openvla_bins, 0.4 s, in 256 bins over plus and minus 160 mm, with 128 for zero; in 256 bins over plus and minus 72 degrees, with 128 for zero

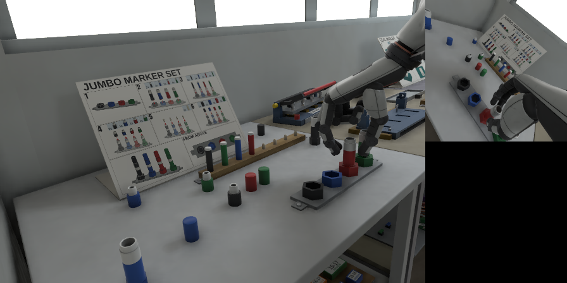R 304 11 642, 10 94 33, -85 -10 53, 33, tips 21 39 176, 34 93 178, 8 93 178, -14 57 93, -30 55 83. Base. Camera 1167, -10 -94 -32

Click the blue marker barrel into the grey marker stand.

127 113 123 128 128 128 79 128 126 128 128 132 128 129 132 128 128 128 128 128 128 129 128 128 128
